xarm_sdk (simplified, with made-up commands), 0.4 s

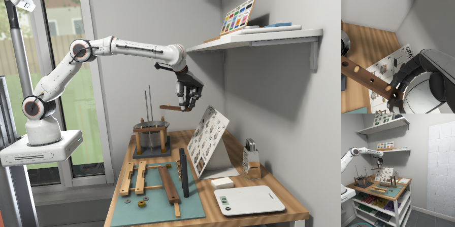R 774 27 301, -8 -1 -100, 63 78 -6, 24, tips 21 41 177, 34 85 178, 9 86 177, -14 61 80, -31 59 72. Base. Camera 656 -1246 554, 3 98 -21, 100 -5 -8
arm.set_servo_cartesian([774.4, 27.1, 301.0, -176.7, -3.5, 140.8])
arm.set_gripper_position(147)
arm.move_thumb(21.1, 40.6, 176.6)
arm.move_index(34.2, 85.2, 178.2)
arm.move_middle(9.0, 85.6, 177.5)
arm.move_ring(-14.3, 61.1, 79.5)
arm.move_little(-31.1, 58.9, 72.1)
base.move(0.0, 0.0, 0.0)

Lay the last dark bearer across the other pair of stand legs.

arm.set_servo_cartesian([753.3, 122.4, 331.9, -176.9, -4.0, 148.8])
arm.set_gripper_position(55)
arm.move_thumb(25.5, 78.4, 163.1)
arm.move_index(30.7, 65.9, 171.2)
arm.move_middle(7.9, 69.8, 170.1)
arm.move_ring(-14.5, 61.5, 79.2)
arm.move_little(-30.3, 58.5, 72.6)
base.move(0.0, 0.1, 0.0)
